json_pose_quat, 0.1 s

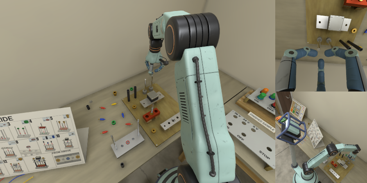R 517 -258 176, -1 0 -100, 41 91 -1, 22, tips 0 -19 133, 16 9 133, -16 9 133. Base. Camera 39 167 697, 56 -37 -74, -55 -84 0
{"arm": {"position": [0.517, -0.258, 0.176], "rotation": [0.006, -0.210, -0.978, 0.002], "gripper": 0.022, "thumb": [0.000, -0.019, 0.133], "index": [0.016, 0.009, 0.133], "middle": [-0.016, 0.009, 0.133]}, "base": [0.000, 0.000, 0.000]}

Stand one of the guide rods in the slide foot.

{"arm": {"position": [0.524, -0.266, 0.158], "rotation": [0.003, -0.210, -0.978, 0.004], "index": [0.017, 0.009, 0.133], "middle": [-0.016, 0.010, 0.133]}}
